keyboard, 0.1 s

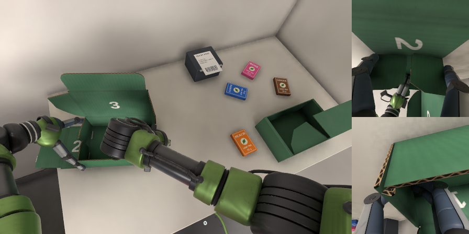R -41 616 229, -7 94 33, -100 -8 3, 3, tips 0 -16 142, 12 3 141, -12 5 144. L -259 607 221, 67 74 2, -4 0 100, 126, tips 0 80 143, 12 -73 146, -12 -88 139. Base. Camera 636, 6 88 47, 100 -6 0

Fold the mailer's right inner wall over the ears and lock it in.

R> r2 i1 j1 x3 L> thumb 0 2 -1 index 0 -2 -1 middle 0 -1 -1
